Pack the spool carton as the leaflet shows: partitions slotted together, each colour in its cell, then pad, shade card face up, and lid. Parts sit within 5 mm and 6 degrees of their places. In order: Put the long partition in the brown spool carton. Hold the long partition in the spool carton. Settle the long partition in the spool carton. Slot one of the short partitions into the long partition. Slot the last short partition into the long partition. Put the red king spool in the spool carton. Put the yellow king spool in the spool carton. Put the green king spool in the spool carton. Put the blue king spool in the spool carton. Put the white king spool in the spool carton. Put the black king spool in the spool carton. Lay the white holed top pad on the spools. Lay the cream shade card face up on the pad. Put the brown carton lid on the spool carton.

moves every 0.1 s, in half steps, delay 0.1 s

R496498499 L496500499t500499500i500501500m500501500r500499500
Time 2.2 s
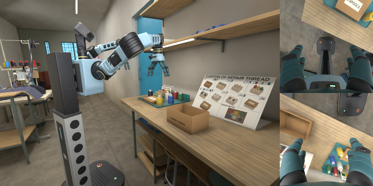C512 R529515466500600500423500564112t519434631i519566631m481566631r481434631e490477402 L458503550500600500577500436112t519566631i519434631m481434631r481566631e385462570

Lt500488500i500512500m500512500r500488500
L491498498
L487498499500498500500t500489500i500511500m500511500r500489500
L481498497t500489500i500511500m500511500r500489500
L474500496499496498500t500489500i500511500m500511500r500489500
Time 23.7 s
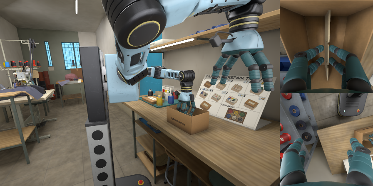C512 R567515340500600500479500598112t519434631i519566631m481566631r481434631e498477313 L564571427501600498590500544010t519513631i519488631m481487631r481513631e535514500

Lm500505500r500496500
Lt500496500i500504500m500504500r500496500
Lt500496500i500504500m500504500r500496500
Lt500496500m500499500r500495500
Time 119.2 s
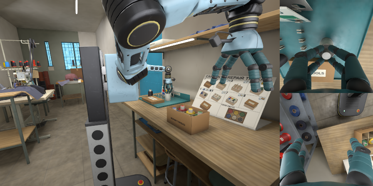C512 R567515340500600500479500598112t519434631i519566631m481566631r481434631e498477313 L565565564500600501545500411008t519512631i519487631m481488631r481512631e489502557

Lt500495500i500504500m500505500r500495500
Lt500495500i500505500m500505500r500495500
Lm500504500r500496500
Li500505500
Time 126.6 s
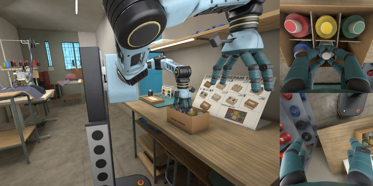C512 R567515340500600500479500598112t519434631i519566631m481566631r481434631e498478313 L556565422501600499545498411005t519510631i519489631m481489631r481511631e535495495

hold
hold
L497490503t500503500i500498500m500498500r500502500
L497480505t500506500i500495500m500495500r500506500
L495454514r500505500
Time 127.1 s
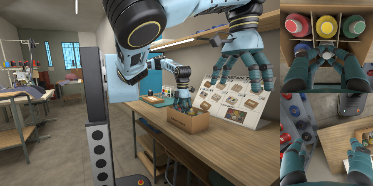C512 R567515340500600500479500598112t519434631i519566631m481566631r481434631e498478313 L556565422501600499545498411007t519511631i519488631m481489631r481511631e535495495

L493438529
L487444568
L478466605498502501500e475470600
L474486635e462484630
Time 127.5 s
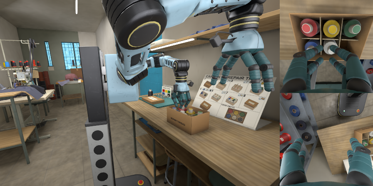C512 R567515340500600500479500598112t519434631i519566631m481566631r481434631e498478313 L555557428502600499545498411016t519516631i519484631m481484631r481516631e534491500

L470496646498500501500e449490636
L469500651
L469500649500500500500
L469498649
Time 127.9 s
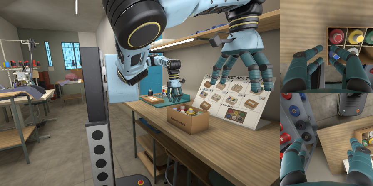C512 R567515340500600500479500598112t519434631i519566631m481566631r481434631e498478313 L551555455503600497544496411016t519516631i519484631m481484631r481516631e524489528

L467498649498500501500
L469500649
L469500649
L469500649501500502500e373520583
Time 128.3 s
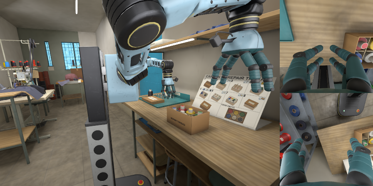C512 R567515340500600500479500598112t519434631i519566631m481566631r481434631e498478313 L546555479503600495544494411016t519516631i519484631m481484631r481516631e506492548

L469500649500500500500e366522571
L469500649
L469500649500500500500
L469500649500500500500
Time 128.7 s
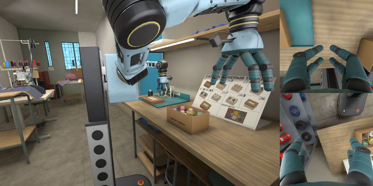C512 R567515340500600500479500598112t519434631i519566631m481566631r481434631e498478313 L542555503504600494544493411016t519516631i519484631m481484631r481516631e483497558

L469500651
L469500651500500500500
L469500651500500500500
L467500649498500501500
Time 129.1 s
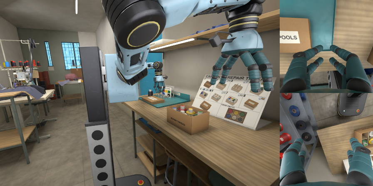C512 R567515340500600500479500598112t519434631i519566631m481566631r481434631e498478313 L538555525504600493544492411016t519516631i519484631m481484631r481516631e468501560

L469500649
L468500647
L471500642500500500500
L472502636
